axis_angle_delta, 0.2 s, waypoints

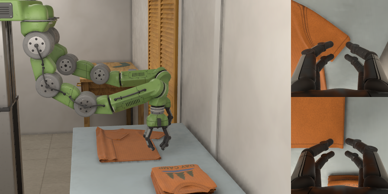R 565 -241 836, 0 0 -100, 100 1 0, 28, tips 18 -22 147, 18 22 146, -18 22 147, -18 -22 146. L 648 90 836, 0 0 -100, 100 0 0, 29, tips 18 22 147, 18 -22 147, -18 -22 147, -18 22 146. Base. Camera 249 -1952 1425, 15 97 -21, 99 -15 0

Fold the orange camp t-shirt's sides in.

right position: 0.1 0.0 -0.1; gripper: 2.8; thumb: 0.0 0.0 0.0; index: 0.0 0.0 0.0; middle: 0.0 0.0 0.0; ring: 0.0 0.0 0.0
left position: 0.1 0.0 0.0; rotation: 0.26 0.97 0.03 0.1; thumb: 0.0 0.0 0.0; index: 0.0 0.0 0.0; middle: 0.0 0.0 0.0; ring: 0.0 0.1 0.0
